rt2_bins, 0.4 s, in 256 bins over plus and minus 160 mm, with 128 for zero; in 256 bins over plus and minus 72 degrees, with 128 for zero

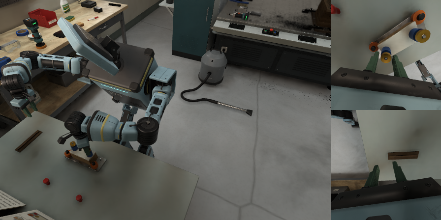R 446 -367 172, -1 0 -100, 99 17 -1, 37. L 500 32 120, 0 0 -100, -73 -68 0, 37. Base. Camera 894 610 994, -65 -27 -71, -39 92 1

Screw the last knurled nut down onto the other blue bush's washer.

0 128 128 128 128 128 128 169 128 128 128 128 128 210 170 128 128 128
